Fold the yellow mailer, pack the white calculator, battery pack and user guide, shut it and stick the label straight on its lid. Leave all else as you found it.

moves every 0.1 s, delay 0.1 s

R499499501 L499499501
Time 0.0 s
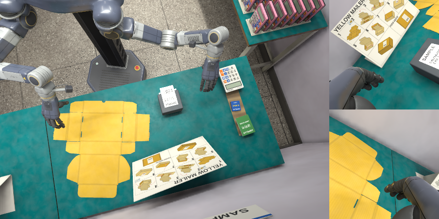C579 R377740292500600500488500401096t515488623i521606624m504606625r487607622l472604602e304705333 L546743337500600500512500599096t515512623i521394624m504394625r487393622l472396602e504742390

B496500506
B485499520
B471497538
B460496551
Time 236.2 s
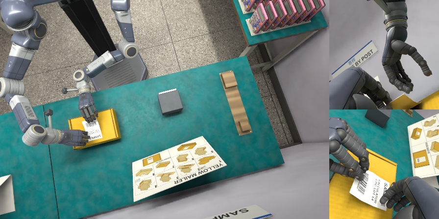C579 R390759268486599501599514499046t516516625i521577625m504577625r488578622l473580610e320723320 L399762288524550417483586547000t516459624i522449625m504448625r488451621l472450610e448758388

R518517506 L500509505
R506512503
R500510501
R499509501
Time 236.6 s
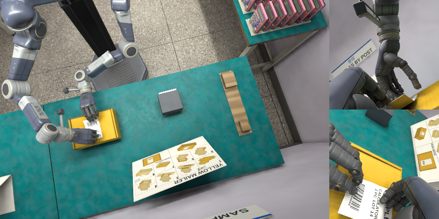C579 R397766270486599501599514499046t516516625i521577625m504577625r488578622l473580610e325727320 L399765289524550417483586547000t516460624i520449625m504448625r488451621l472450610e448759389

L501499501
hold
R499504501 Lt501490496l500501500
Ri500502501
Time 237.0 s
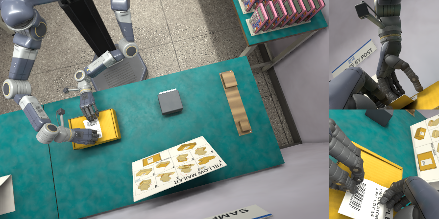C579 R397767270487599500599513499045t516516625i521576625m504576625r488578622l473580610e325728320 L399765289524550417483586547000t516460624i520449625m504448625r488451621l472450610e448759389

R499504501500500502500m500502501 Lt500492497i500506497
Lt500497499i500502499m500501499l500499500
Ri500503500m500502501 Lt500501500i500499500m500499500r500499500
R499504501 Lt500502500i500498500m500498500r500497500l500497500
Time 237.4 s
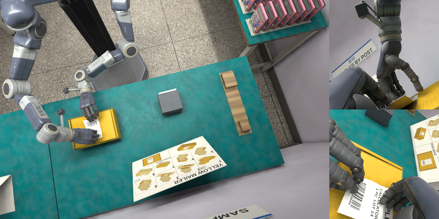C579 R397767270487599500599513498045t516516625i521576625m504577625r488578622l473580610e325728320 L399765289524550417483586547000t516460624i520449625m504448625r488451621l473451610e448759389

Ri500504500m500503501 Lt500503500i500496500m500496500r500496500l500496500
Lt500504500i500495500m500495500r500495500l500495500
Lt500509500i500491500m500492500r500491500l500487500
Lt499510500r500491501l500488500
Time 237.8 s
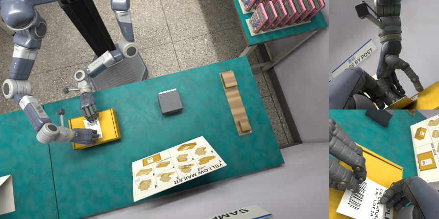C579 R397767270487599500599513499045t516516625i521576625m504577625r488578622l473580610e325728320 L399765289524550417483586547005t516464624i520444625m504443625r488446621l473446610e448759389

Ri500504501 Lt499509500i501495500l499492500
Lt499506501l500497500
Ri499505501 Lm500499501
Lr499499500
